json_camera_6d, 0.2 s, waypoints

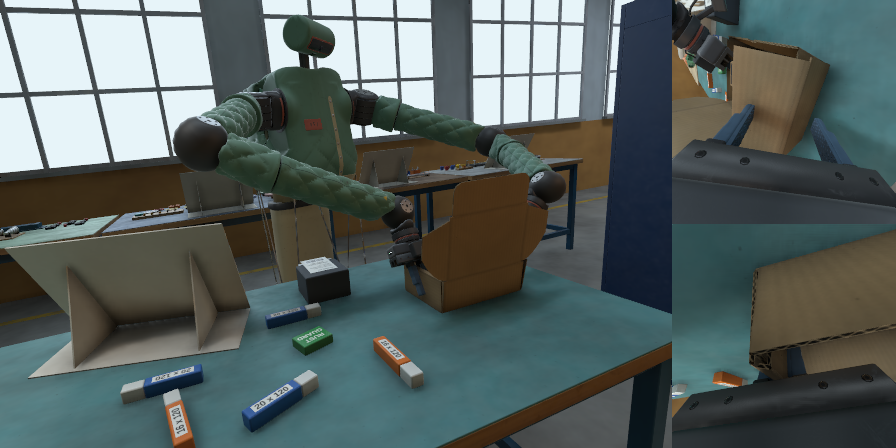R 216 161 876, 27 92 -29, 93 -17 33, 9. L 442 60 949, -63 77 -10, 69 62 38, 80. Base. Camera 1203, -10 -97 -22
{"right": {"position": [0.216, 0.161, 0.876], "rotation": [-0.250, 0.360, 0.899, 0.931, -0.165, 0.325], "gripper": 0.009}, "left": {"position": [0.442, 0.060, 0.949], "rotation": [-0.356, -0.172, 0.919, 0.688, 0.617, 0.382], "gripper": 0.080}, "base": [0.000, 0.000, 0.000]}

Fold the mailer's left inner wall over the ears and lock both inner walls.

{"right": {"position": [0.218, 0.169, 0.878], "rotation": [-0.245, 0.365, 0.898, 0.932, -0.166, 0.322], "gripper": 0.000}, "left": {"position": [0.423, 0.065, 0.943], "rotation": [-0.355, -0.170, 0.919, 0.760, 0.520, 0.390], "gripper": 0.071}, "base": [0.000, 0.000, 0.000]}
